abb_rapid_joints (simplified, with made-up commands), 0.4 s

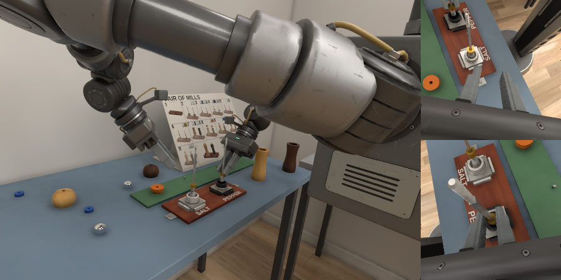R joints 95 22 -113 117 -29 -9 -87, 449 24 81, 5 64 -77, 100 -8 0, 16. L joints 115 48 -126 107 -48 47 -146, 441 242 162, -35 -54 -76, -84 54 0, 30. Torso joints 729. Camera -19 605 392, 65 -71 -28, -72 -69 9
T_ROB_R: MoveAbsJ [95.1,22.3,-112.9,116.8,-29.0,-8.5,-87.4], v10, fine, tool0;
T_ROB_R: g_MoveTo 16.1;
T_ROB_L: MoveAbsJ [115.3,48.0,-125.5,106.8,-48.0,47.0,-145.5], v10, fine, tool0;
T_ROB_L: g_MoveTo 29.9;
Set_torso [729.2];

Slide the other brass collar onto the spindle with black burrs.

T_ROB_R: MoveAbsJ [95.1,22.3,-112.8,116.7,-29.1,-8.6,-87.4], v10, fine, tool0;
T_ROB_R: g_MoveTo 31.1;
